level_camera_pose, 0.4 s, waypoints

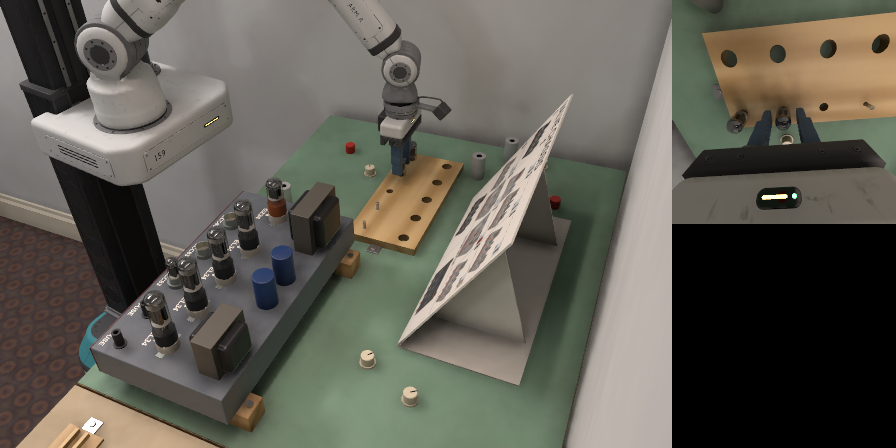R 95 750 1130, 1 100 0, -43 0 -90, 35. Base. Camera 795, -3 62 78, 100 6 0
R524688532501600500457500410035 B500500500

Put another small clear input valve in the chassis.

R524688532500600500457500410000
